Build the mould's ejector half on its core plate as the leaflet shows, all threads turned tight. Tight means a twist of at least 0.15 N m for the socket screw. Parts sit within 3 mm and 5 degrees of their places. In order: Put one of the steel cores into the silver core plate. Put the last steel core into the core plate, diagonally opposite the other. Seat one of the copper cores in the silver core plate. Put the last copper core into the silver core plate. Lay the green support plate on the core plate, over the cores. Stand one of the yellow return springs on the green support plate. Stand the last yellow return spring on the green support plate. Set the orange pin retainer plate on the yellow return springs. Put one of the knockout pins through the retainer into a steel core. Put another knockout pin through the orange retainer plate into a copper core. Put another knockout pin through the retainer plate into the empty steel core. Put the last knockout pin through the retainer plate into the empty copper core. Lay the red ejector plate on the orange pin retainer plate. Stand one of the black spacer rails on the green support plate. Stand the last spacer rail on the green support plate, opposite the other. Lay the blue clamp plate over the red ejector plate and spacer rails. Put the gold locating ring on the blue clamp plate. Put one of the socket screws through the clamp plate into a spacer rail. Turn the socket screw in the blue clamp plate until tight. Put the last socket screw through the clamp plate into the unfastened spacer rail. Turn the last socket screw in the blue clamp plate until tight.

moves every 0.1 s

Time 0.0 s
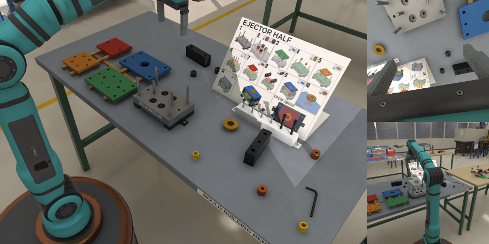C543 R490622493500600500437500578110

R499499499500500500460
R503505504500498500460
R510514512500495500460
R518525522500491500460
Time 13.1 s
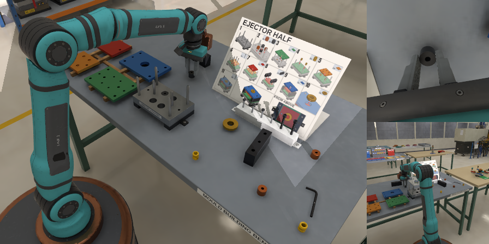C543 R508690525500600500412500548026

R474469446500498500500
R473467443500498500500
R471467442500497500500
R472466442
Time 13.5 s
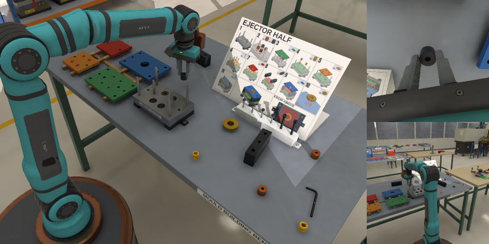C543 R499680507500600500411500546026

R471466442500498500500
R471467441499498500500
R471467441499498500500
R471467441499498500500
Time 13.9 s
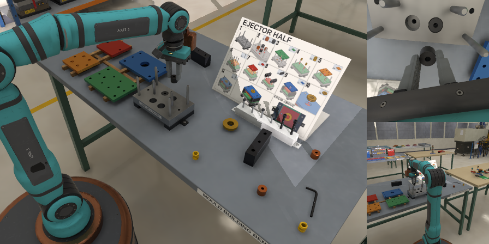C543 R490669487500600500410500543026

R472472442500498500500
R471483441500497500500
R475504449
R482528464
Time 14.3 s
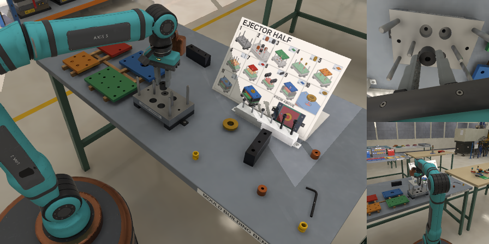C543 R481665469500600501409500541026

R490543480
R495544491
R498532496
hold
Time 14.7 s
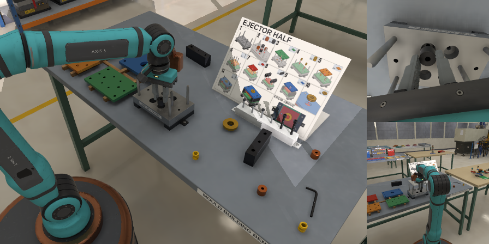C543 R480679466500600500409500541026

R499506499
hold
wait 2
R499500500
R499502501
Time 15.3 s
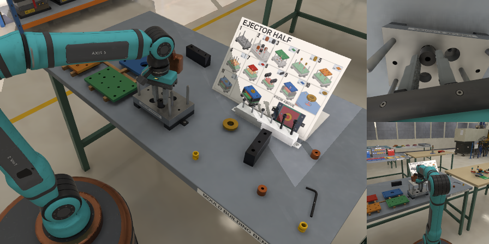C543 R479680466500600500409500541026

R499505501
R499508500
R499510499
R499511499
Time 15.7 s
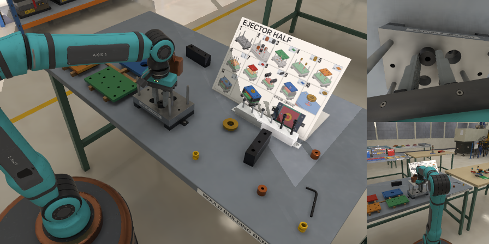C543 R479683466500600500409500541026

hold
hold
hold
hold
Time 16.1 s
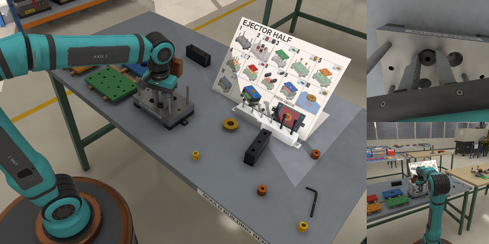C543 R479685466500600500409500541026

R499499500500500500510
hold
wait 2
R500499499
hold
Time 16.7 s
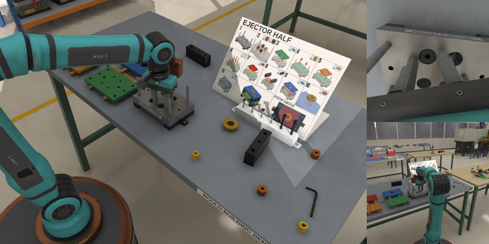C543 R479685466500600500409500541036

hold
hold
R499488500
R499476500
R499459500
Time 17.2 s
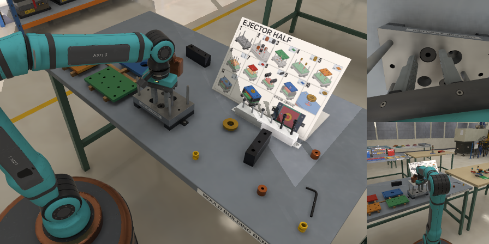C543 R480682466500600500409500541036

R499449499
R499445499
R499447499
R499455500
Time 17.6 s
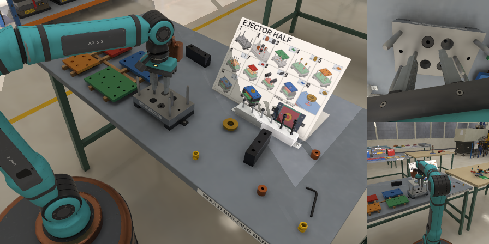C543 R479665466500600500409500541036

R499465500
R499479500
hold
R500496499
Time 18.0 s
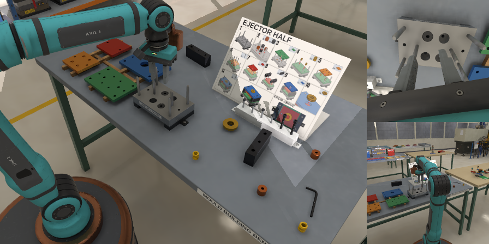C543 R479657466500600500409500541036

hold
hold
hold
B500498500
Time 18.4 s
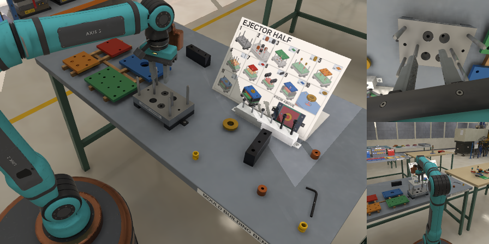C543 R480656466500600500409500541036

B502491498
B504481496
B505470494
B506461492
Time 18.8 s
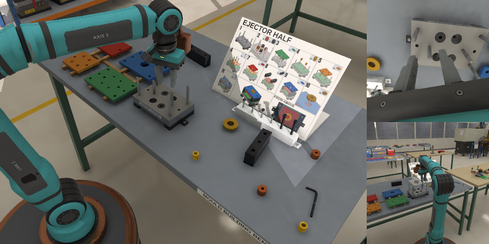C543 R487656459500600500409500542036

B508453491
B510446489
B511440488
B511436487
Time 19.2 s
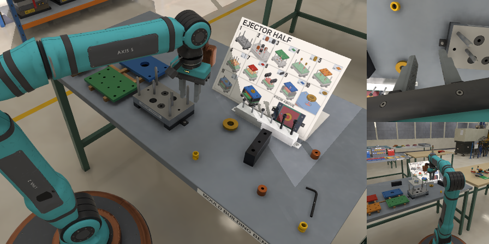C543 R507656439500600500411500545036

R499499499 B511433486
B511431486
B511431486
B511433487
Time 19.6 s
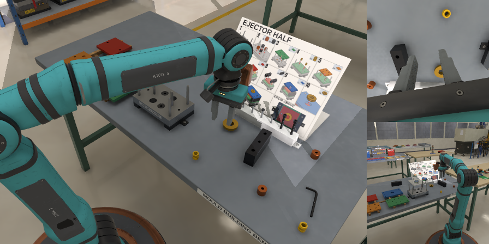C543 R530656413500600500413500549036

B511437487
B510442488
B509449489
B508456491
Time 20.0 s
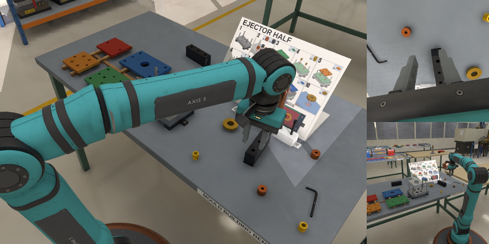C543 R549656392500600500414500552036

B507465493
B505474495
B503484497
hold
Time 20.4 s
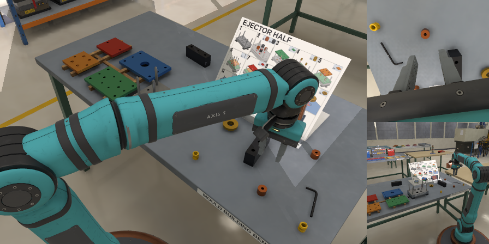C543 R556656383500600500415500553036

hold
hold
hold
R500501499500499500507
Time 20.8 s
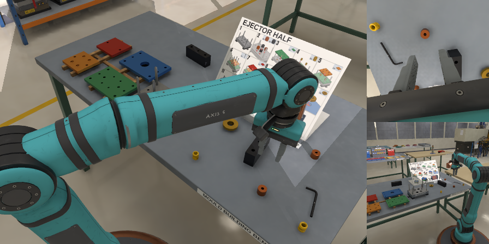C543 R556656383500600500415500553036

R500512499500495500500
R501526499500490500500
R502543498500485500500
R503555498500481500500
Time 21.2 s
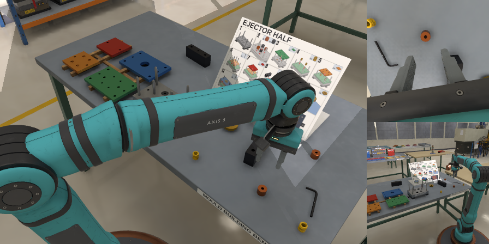C543 R557666383500600500409500542043

R503561498500481500500
R502561498500483500500
R501551498500488500500
R500539499
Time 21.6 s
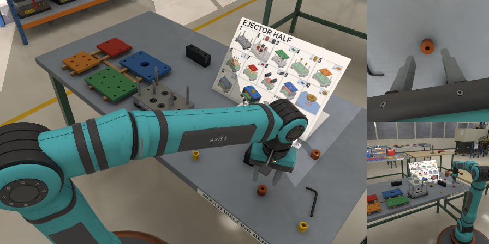C543 R558685383499600500403500525043

R499523499
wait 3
R500499500
hold
hold
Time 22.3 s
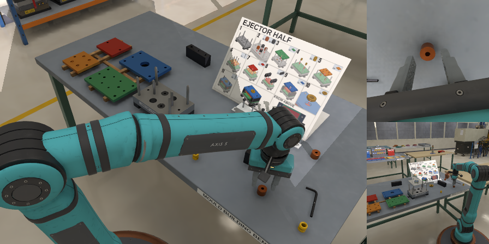C543 R558689383500600500403500524043

R500507499
R500513499
R500513499
R499508500
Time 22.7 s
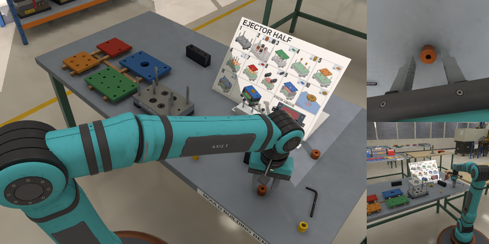C543 R558692382499600500403500524043

hold
hold
hold
R499499499500500499460
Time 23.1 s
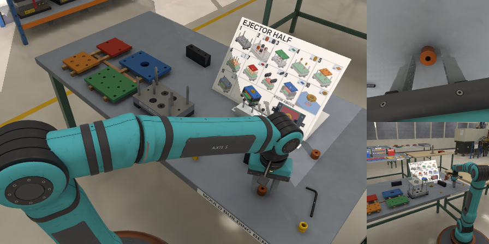C543 R558693383500600500403500524043

R499499499500500499460
R499499499500500500469
hold
hold
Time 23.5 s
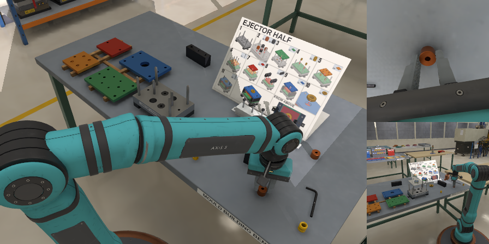C543 R558693382500600500403500524026

hold
R498498502
R491493512500498500500
R482487524500497500500
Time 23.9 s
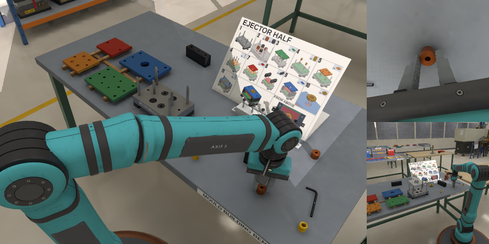C543 R557693384500600500403500524026

R472481538501496499500
R465477547501495500500
R461474553501494500500
R459473555501494500500
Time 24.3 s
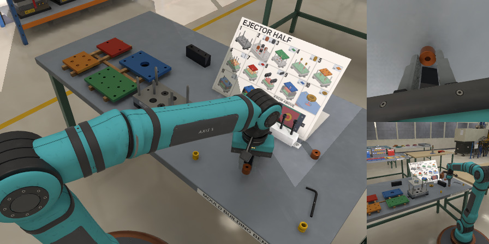C543 R546686399500600500402501518026

R459472557501494500500
R458473557501494501500
R458472557500494501500
R458472557500494501500
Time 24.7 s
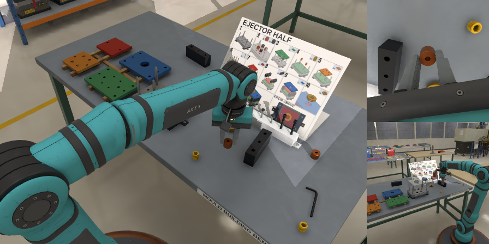C543 R533677418500600499401501511026

R458472557501494501500
R458473557501494501500
R458473557501494500500
R458473557501494500500
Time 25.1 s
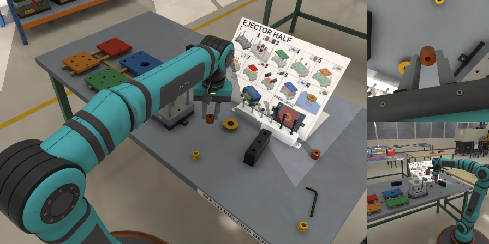C543 R521669434500600500400500505026

R458473557501494500500
R458472556500494501500
R459472556500494501500
R459473557500494501500
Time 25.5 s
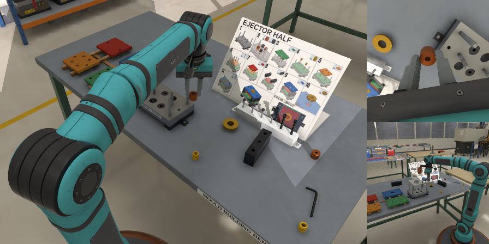C543 R508661453501600499400501498026

R458475558501494501500
R458482556501494501500
R463503549501495500500
R471528540501496500500
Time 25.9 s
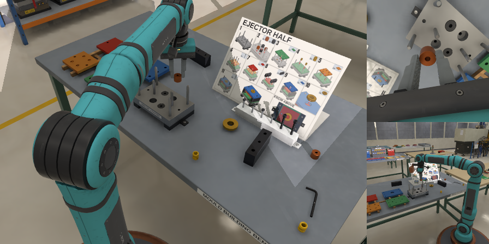C543 R493657473500600500400500491026

R482549525
R490559512
R496555503
R499543499
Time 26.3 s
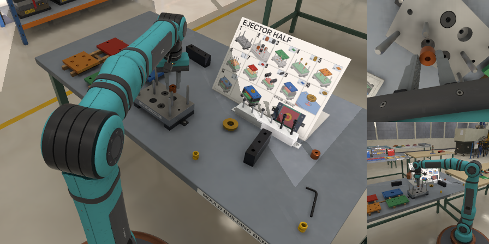C543 R490673477500600500401500490026

R500526499
R500512499
hold
hold
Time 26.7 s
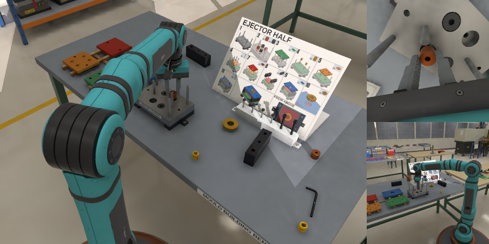C543 R490680478500600500401500490026

hold
R499500498499500501500
R499502498
R499506498
R500509498
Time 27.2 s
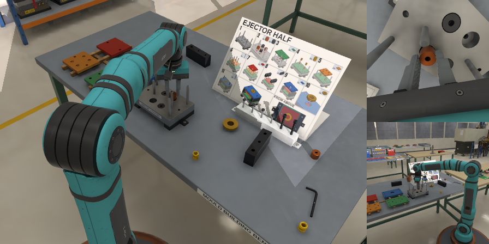C543 R490681477499600499401499490026

R500511498
R500513498
R499512500
R499510501
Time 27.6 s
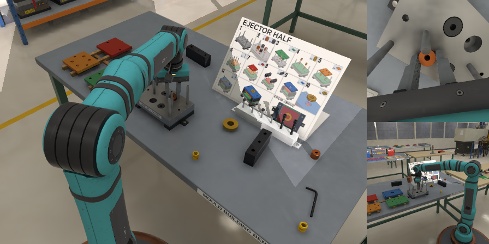C543 R490683476499600499401499490027

hold
hold
R499504502501500500510
hold
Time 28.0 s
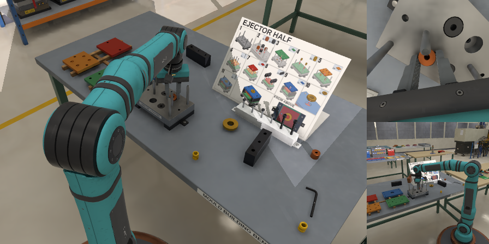C543 R490684476499600499401499490027

hold
hold
hold
hold
R500495495
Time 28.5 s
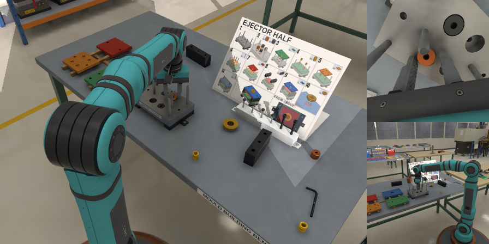C543 R490685477499600499401499490036

R501492491
R501491490
hold
hold
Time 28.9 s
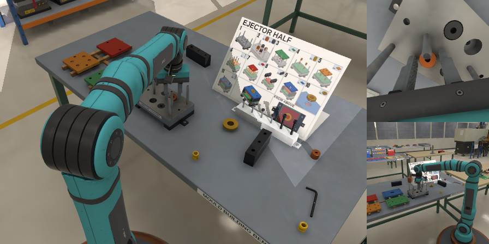C543 R490683475499600499401499490036

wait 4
R500498498
hold
hold
R500499499500500500464
hold
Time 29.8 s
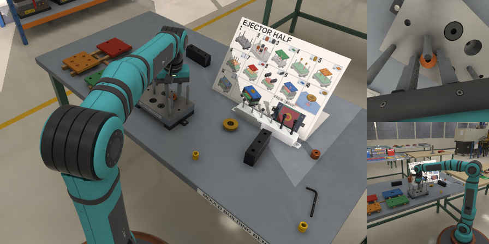C543 R490683475499600499401499490026

R500499499
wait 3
R500495499
R500488499499500499500
R500485499496500499500
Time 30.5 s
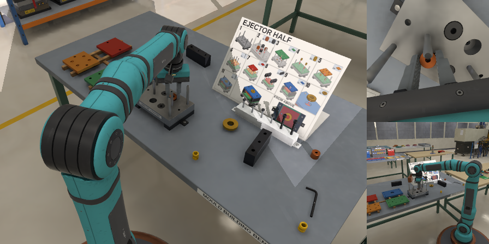C543 R490682475499600499401499490026

R500487499490500499500
R500493500484500498500
R500497501480500498500
R499499501478500498500
